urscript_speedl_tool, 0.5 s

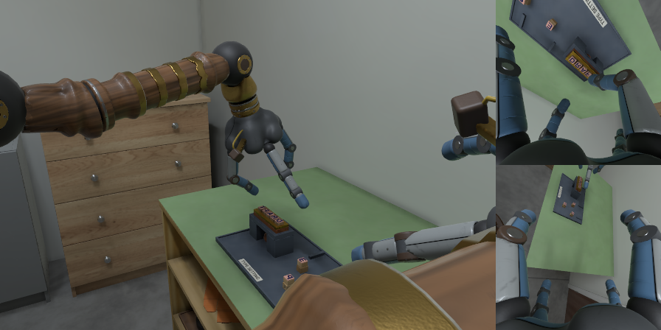R 218 210 323, -5 64 77, 100 3 4, 195, tips 0 -110 179, 109 0 179, 0 109 179, -109 0 179. L 42 331 827, 26 94 23, -85 34 -41, 59, tips 0 40 179, 142 0 161, 0 -39 179, -145 0 158. Camera 508, -1 34 94, 100 1 0

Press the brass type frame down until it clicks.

speedl(in_tool([0.000, 0.001, 0.000, 0.00, 0.00, 0.00]), a=5) # right
rq_move(0) # right
set_thumb([0.000, 0.000, 0.000]) # right
set_index([0.000, 0.000, 0.000]) # right
set_middle([0.000, 0.000, 0.000]) # right
set_ring([0.000, 0.000, 0.000]) # right
speedl(in_tool([-0.001, -0.005, -0.046, 0.51, -0.14, 0.00]), a=5) # left
rq_move(177) # left
set_thumb([0.000, 0.000, 0.000]) # left
set_index([0.000, 0.000, 0.000]) # left
set_middle([0.000, 0.000, 0.000]) # left
set_ring([0.000, 0.000, 0.000]) # left
